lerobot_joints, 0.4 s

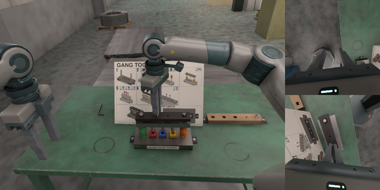R joints 109 11 -87 79 -72 100 -154, 617 15 1023, -1 0 -100, -70 71 0, 9. L joints 148 57 -124 107 -58 98 113, 486 379 1087, 0 1 -100, 94 -35 0, 57. Torso joints 561. Base. Camera 45 193 1485, 82 -18 -54, -26 -96 -7
{"right_j1.pos": 109.4, "right_j2.pos": 10.6, "right_j3.pos": -87.4, "right_j4.pos": 79.0, "right_j5.pos": -72.2, "right_j6.pos": 99.6, "right_j7.pos": -154.2, "right_grip.pos": 7, "left_j1.pos": 147.8, "left_j2.pos": 56.8, "left_j3.pos": -123.9, "left_j4.pos": 107.3, "left_j5.pos": -58.2, "left_j6.pos": 98.3, "left_j7.pos": 113.3, "left_grip.pos": 44, "t1.pos": 560.9, "forward.pos": 0.0, "left.pos": 0.0, "turn_left.pos": 0.0}

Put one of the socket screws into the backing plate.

{"right_j1.pos": 108.7, "right_j2.pos": 10.9, "right_j3.pos": -87.7, "right_j4.pos": 79.8, "right_j5.pos": -72.8, "right_j6.pos": 98.9, "right_j7.pos": -153.9, "right_grip.pos": 0, "left_j1.pos": 147.8, "left_j2.pos": 56.8, "left_j3.pos": -123.9, "left_j4.pos": 107.3, "left_j5.pos": -58.2, "left_j6.pos": 98.3, "left_j7.pos": 113.3, "left_grip.pos": 44, "t1.pos": 560.9, "forward.pos": 0.1, "left.pos": -0.1, "turn_left.pos": 0.0}
